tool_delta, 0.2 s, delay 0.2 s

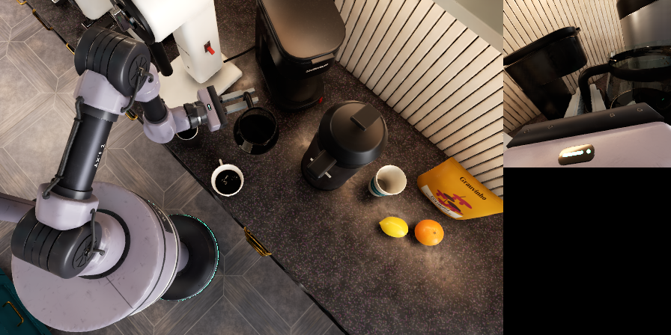R 2 905 444, 91 15 39, 37 16 -92, 16. Camera 1083, 0 97 25, 100 0 0

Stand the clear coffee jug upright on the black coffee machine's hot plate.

R459492524526495478484
